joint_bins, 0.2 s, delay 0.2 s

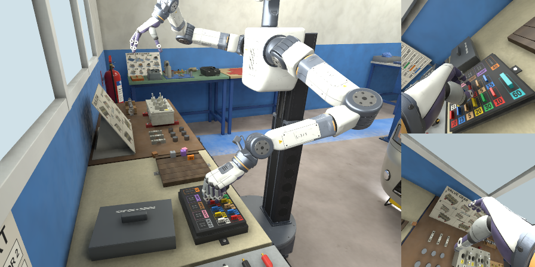R joints 99 24 -69 92 -115 99 -118, 594 -64 1261, 0 0 -100, 100 0 0, 96, tips 15 -12 123, 21 106 124, 4 106 125, -13 107 122, -28 104 102. L joints -39 61 19 105 46 -30 21, 422 521 857, 15 2 -99, -98 -11 -15, 2, tips 16 -37 123, 15 -63 125, 7 -45 62, -10 -43 56, -22 -42 51. Torso joints 763. Base. Camera 579 1133 1352, -17 -90 -39, -98 19 0

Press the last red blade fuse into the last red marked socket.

128 128 128 128 128 128 128 255 128 128 128 128 128 128 128 128 128 128 128 128 128 128 128 139 141 116 123 139 116 130 0 128 128 128 128 128 128 128 128 128 128 128 128 128 128 128 128 128 128 128
